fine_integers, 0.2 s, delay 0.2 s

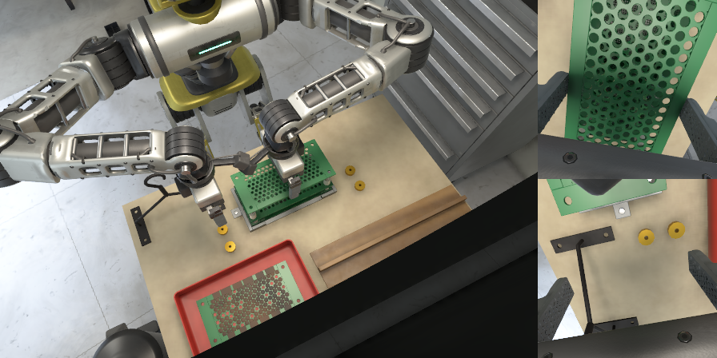R 370 -139 143, -1 1 -100, 100 0 -1, 110. L 369 31 102, 0 0 -100, -100 1 0, 105. Base. Camera 705 -120 850, -41 14 -90, 43 90 -5
37006,-13895,14282,-22183,-22109,39,10959,36871,3081,10191,-22137,22276,-24,10519,0,0,0

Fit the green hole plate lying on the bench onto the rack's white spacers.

36998,-13895,14277,-22185,-22109,41,11000,36861,3115,8263,-22175,22230,-21,9508,-12,0,4
